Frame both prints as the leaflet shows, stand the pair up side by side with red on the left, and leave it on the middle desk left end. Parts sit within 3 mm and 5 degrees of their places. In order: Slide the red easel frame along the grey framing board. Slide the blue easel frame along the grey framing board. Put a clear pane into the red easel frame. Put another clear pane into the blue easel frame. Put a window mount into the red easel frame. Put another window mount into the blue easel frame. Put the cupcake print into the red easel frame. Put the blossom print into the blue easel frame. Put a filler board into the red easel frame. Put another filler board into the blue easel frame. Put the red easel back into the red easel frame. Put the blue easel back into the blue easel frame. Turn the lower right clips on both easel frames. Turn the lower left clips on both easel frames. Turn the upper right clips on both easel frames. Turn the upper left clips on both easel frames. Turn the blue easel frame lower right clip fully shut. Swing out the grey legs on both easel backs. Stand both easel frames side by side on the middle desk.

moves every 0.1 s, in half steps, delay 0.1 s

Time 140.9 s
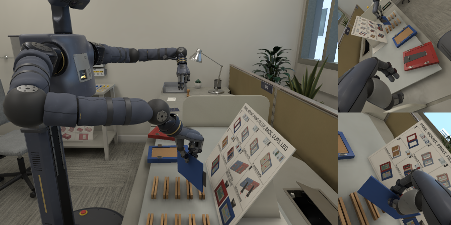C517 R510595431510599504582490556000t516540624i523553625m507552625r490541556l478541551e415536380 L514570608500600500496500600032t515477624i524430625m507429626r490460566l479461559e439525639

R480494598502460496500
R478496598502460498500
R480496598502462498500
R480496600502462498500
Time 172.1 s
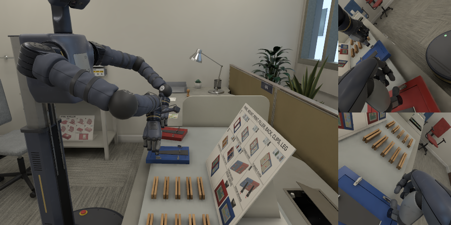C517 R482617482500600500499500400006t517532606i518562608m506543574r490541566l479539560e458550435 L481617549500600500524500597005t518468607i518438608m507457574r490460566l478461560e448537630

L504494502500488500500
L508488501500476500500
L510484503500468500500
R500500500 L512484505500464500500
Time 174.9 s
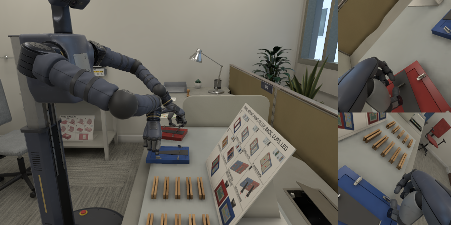C517 R482617482500600500500500400006t517532606i518562608m506543574r490541566l479539560e458550435 L507616558500600500405500532006t518469607i518438608m507457574r490460566l478461560e444542632

hold
L500514496
L500530494
L498532496
L498524500
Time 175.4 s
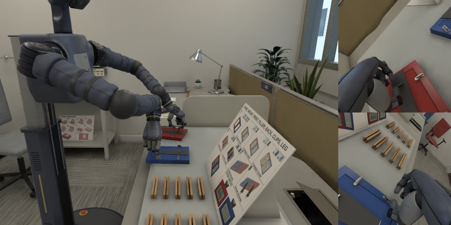C517 R482617482500600500500500400006t517532606i518562608m506543574r490541566l479539560e458550435 L507619557500600500405500532006t518469607i518438608m507457574r490460566l478461560e444544631

L500512500
hold
hold
Lt499496500i500504500
Lt499495500i500505500
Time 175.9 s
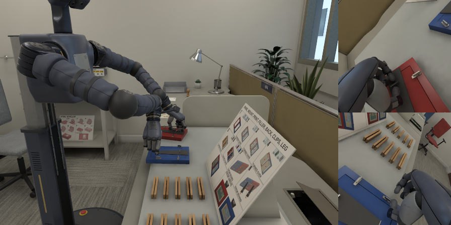C517 R482617482500600500500500400006t517532606i518562608m506543574r490541566l479539560e458550435 L507623557500600500405500532006t518469607i518438608m507457574r490460566l478461560e444545630

Lt500495500
Li500505500
Li500505500
Lt500499500i501505500
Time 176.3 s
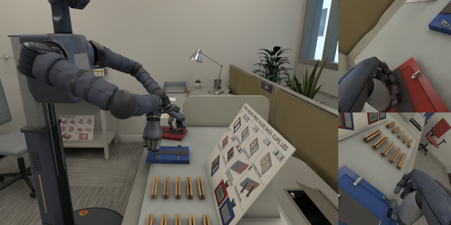C517 R482617482500600500500500400006t517532606i518562608m506543574r490541566l479539560e458550435 L506623557500600500405500532000t518464607i518443608m507457574r490460566l478461560e444545630

Lt500498500i501505500
Lt500497500i500500499
Lt500496500
L504500498500496500500t500497498i501505497
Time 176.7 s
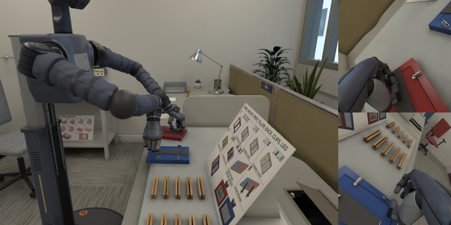C517 R482617482500600500500500400006t517532606i518562608m506543574r490541566l479539560e458550435 L507623557500600500405500532000t518462607i519447609m507457574r490460566l478461560e444545630

L510500495500490500500t502489492i503515492m500500497r500500498l501500498
L511500493500488500500t503481485i505521485r500500497
L509500493500490500500t503482488i504517488m500500498r500500498
L508500495500494500500t501493496i501505496m500500501r500500501l500500501
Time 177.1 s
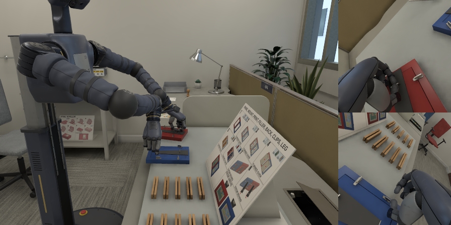C517 R482617482500600500500500400006t517532606i518562608m506543574r490541566l479539560e458550435 L508623556500600500404500527000t518462607i519448608m507457572r491460564l479461558e445546629

Lt500499500i500498500m500500502r500500502
Lt500502500i500496500m500500502
L500500500t500503500i500495500
Lt500505501i499495500m500500501
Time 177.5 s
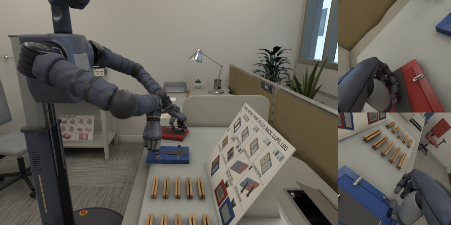C517 R482617482500600500500500400006t517532606i518562608m506543574r490541566l479539560e458550435 L509623556500600500403500524000t517462607i519447608m507457573r491460565l479461559e446547628

Lt500507502i499493500
Lt500504500i499494500
hold
hold
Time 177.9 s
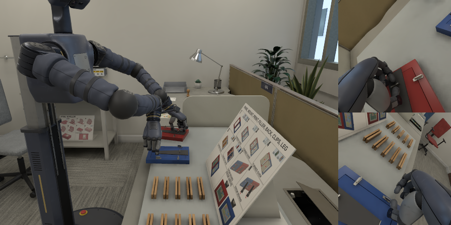C517 R482617482500600500500500400006t517532606i518562608m506543574r490541566l479539560e458550435 L509623556500600500403500524005t517469608i518439608m507457574r491460566l479461559e446547628

L500498500
L500490500
L500480500
L500470500
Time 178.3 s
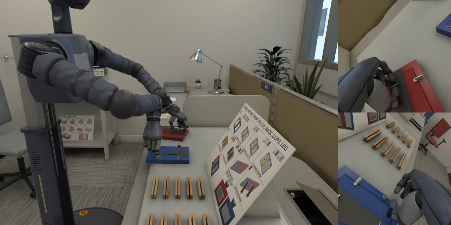C517 R482617482500600500500500400006t517532606i518562608m506543574r490541566l479539560e458550435 L509621556500600500403500524006t517468607i518437608m507457574r491460566l479461559e446547628

L498468500m499500500
L500478500
hold
hold
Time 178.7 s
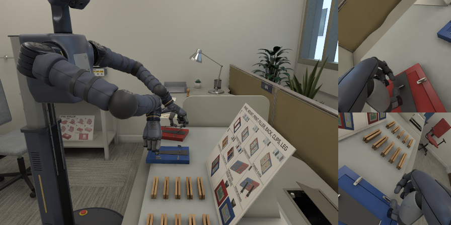C517 R482617482500600500500500400006t517532606i518562608m506543574r490541566l479539560e458550435 L509616556500600500403500524006t517469607i518437608m506457574r491460566l479461559e446544629

hold
R502500502500502500500 L494498495500512500500
R502500502498504500500 L487496491500526500500
L485496489500534500500
R500500502500502500500 L485496487500538500500
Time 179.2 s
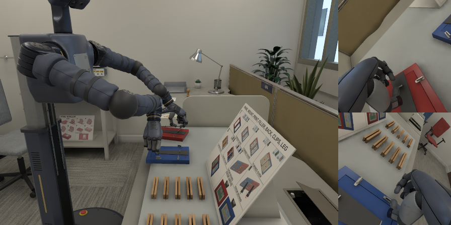C517 R482617482500600500498500400006t517532606i518562608m506543574r490541566l479539560e458550435 L508616555500600500405500533006t517469607i518437608m506457574r491460566l479461559e446543630

L483496487500540500500e501478508
L481496492500538500500e501476508
L479496492498538500500e501476508
L479496492498538500500
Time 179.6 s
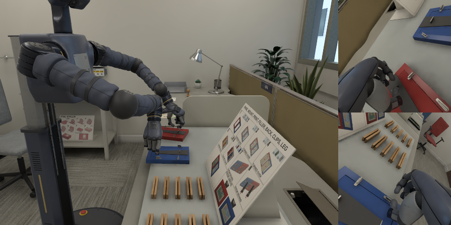C517 R482617482500600500497500400006t517532606i518562608m506543574r490541566l479539560e458551436 L504615553500600501418500558006t517469607i518437608m506457574r491460566l479461559e445539632

L479496494500538500500
L480498496500540500500
L480498496500540500500
L480498496500540500500
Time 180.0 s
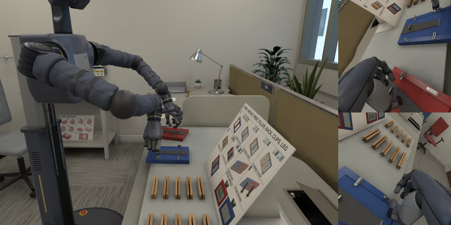C517 R482617482500600500498500400006t517532606i518562608m506543574r490541566l479539560e458551436 L500614551500600500438500578006t517469607i518437608m506457574r491460566l479461559e446535633

L480498496500540502500
L478498496500538502500
L478498496500538500500
L478500496500540500500
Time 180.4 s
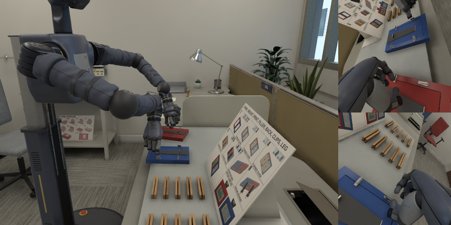C517 R482617482500600500498500400006t517532606i518562608m506543574r490541566l479539560e458551436 L495614550500600500462500593006t517469607i518437608m506457574r491460566l479461559e447532633

L478500496500540500500
L478500496500540500500
L480500498500540500500
L480502498500540500500
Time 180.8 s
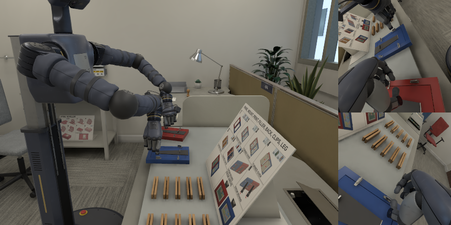C517 R482617482500600500498500400006t517532606i518562608m506543574r490541566l479539560e458551436 L491614550500600500490500600006t517469607i518437608m506457574r491460566l479461559e448534632

L480502496500538500500
L478504496500536500500e513502489
L476512498500528500500
L474518496500518500500
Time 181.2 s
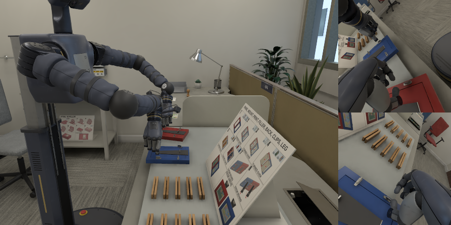C517 R482617482500600500498500400006t517532606i518562608m506543574r490541566l479539560e458551436 L486615549500600500518500598006t517469607i518437608m506457574r491460566l479461559e450535630

L480514498500508502500
hold
L500500500500500500500
hold
